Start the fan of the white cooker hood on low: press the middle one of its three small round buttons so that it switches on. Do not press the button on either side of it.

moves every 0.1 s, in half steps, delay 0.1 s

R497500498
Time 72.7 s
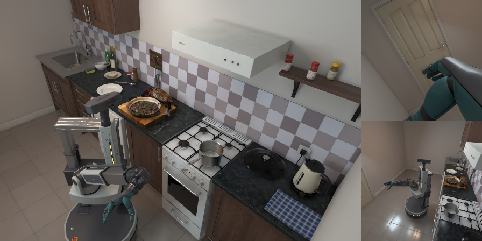C537 R442748401512536407403486482093t515490622i521603619m504605623r487605619l472601598e445751466

Rt507504501i500503499m500501500
Rt534523501i501509496m500510498r500504498
Rt556553489i503523487m500522492r498514493l497504497
Rt550578469i505529479m500531485r497523486l494509493
Rt514585455i504525478m501534477r496528478l491515487
Rt485564462r497519484l492514485
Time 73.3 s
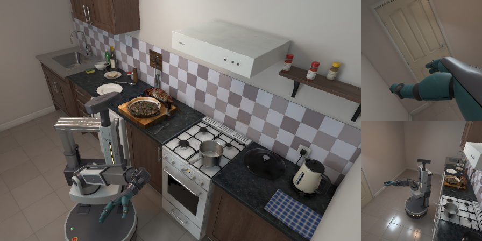C537 R442748401512536407403486482072t573539612i524626607m504627615r486619612l469606596e445751466

Rt480534479i501503497m500508492r498510491l495506494
Rt488511495i500497503m500499500r499505495l498502497
Rt494498506i501490510m500477517r500494506l500498502
Rt491489514i503488511m500424521r503450523l502481514
Rt483483516i502478516m501397492r507404505l511439516
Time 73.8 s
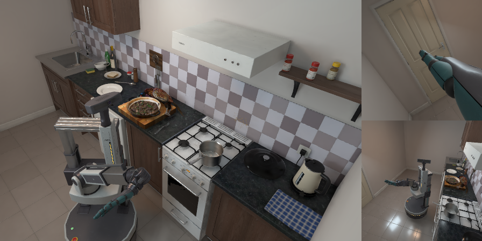C537 R442748401512536407403486482022t559601577i527635599m504642605r483639597l461618584e445751466

Rt477483512m501413461r508404471l517420490
Rt479491506i501490506m501456458r511441454l516435468
Ri500495502r505479465l511471469
Rt492494496i500496502m500497491r500495485l506493482
Rt500493497m500498493r500499497l502499494
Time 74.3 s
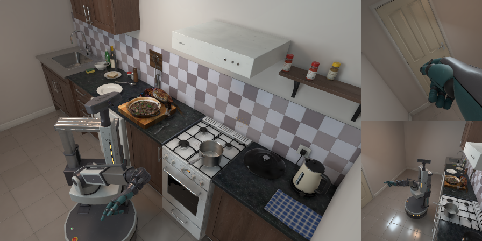C537 R442748401512536407403486482000t533586597i529613614m505531581r492528576l480530573e445751466

R498498496r499499497l501500496
R498492496t500497500l501500497e503492500
R498484499m500500499
R498476499e502476501
R497468498r500500499e500468500
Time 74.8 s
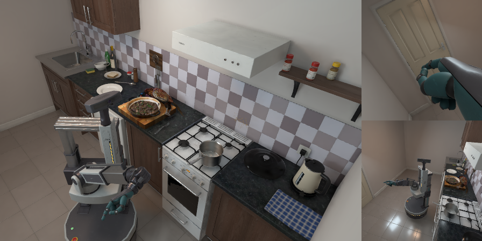C537 R442746401512535407403486482000t533579594i529610616m505529574r492526569l481529565e445749466

R497460498e501460498
R497456498e503456500
R498450496e503450500
R498446496e503448500
R497456498e503456500
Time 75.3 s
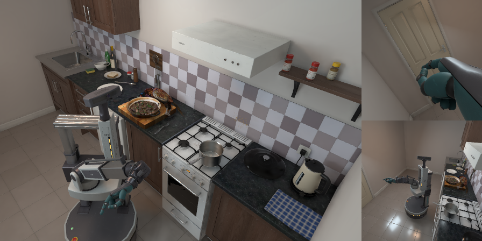C537 R442734401512536407403486482000t533578594i529610616m505529574r492526568l481529565e445737466

R497460498e502460501
R498460496e502460501
R498464496e503464500
R497464498e502464501
R497458498e502458501
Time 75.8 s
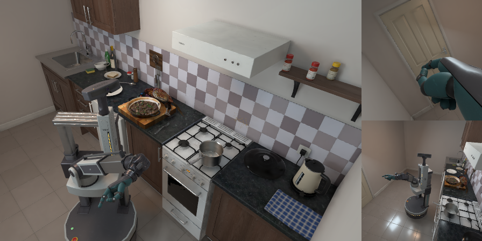C537 R442722401512536407403486482000t533578594i529610616m505529574r492526568l481529565e445726466

R498456499e502456501
R498456499e503456500
R498454496e501454498
R498456496e501456498
R497456498e500456500
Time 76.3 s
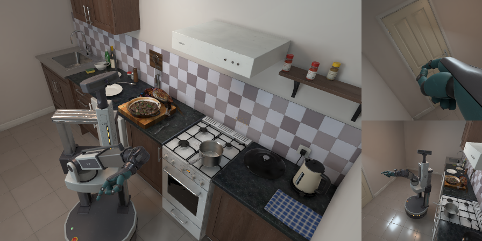C537 R442710401512536407403486482000t533578594i529610616m505529574r492526568l481529565e445713466

R497456498e500456500
R497456498e501456498
R498456496e503456500
R498458496e503458500
R497454498e501454498
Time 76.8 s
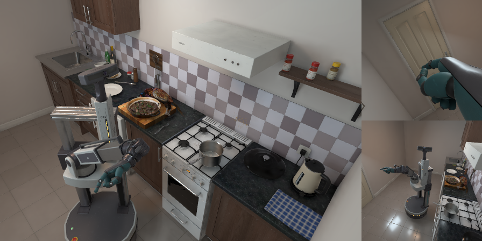C537 R442698401512536407403486482000t533578594i529610616m505529574r492526568l481529565e445701466

R497456498e500456500
R497458498e502458501
R498458496e503458500
R497456498e503456500
R497454498e500454500
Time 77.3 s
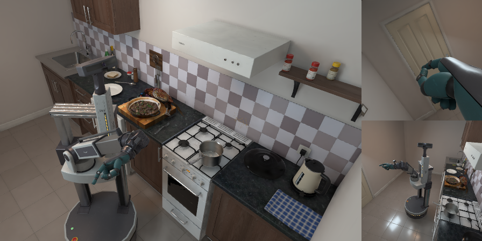C537 R442684401512536407403486482000t533578594i529610616m505529574r492526568l481529565e445687466

R497452498e501454498
R498456496e501456498
R498464496e501464498
R495472496e500472500
R495480496e500478500
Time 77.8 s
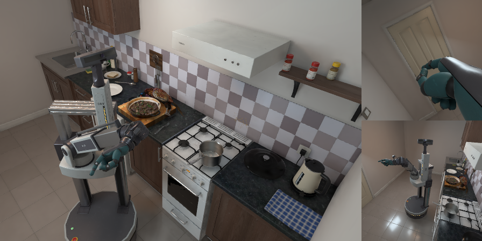C537 R442674401512536407403486482000t533578594i529610616m505529574r492526568l481529565e445677466

R497488498
R498494496
hold
hold
hold
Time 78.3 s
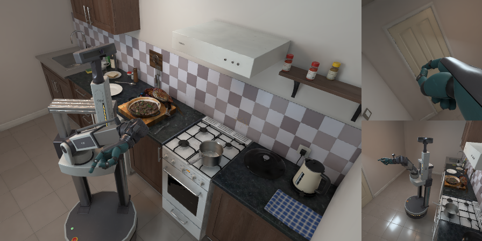C537 R442671401512536407403486482000t533578594i529610616m505529574r492526568l481529565e445674466

R497500498
R502500501503496500500
R510500507504492501500
R516500512509486501500
R524502515510480503500
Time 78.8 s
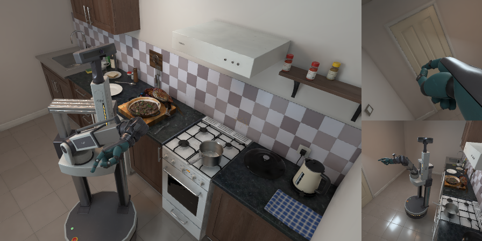C537 R445671403518539410404486476000t533578594i529610616m505529574r492526568l481529565e444673468

R531502522512474504500
R534502528513472502500
R539502531513470502500
R542502533513466502500
R545502537513464502500
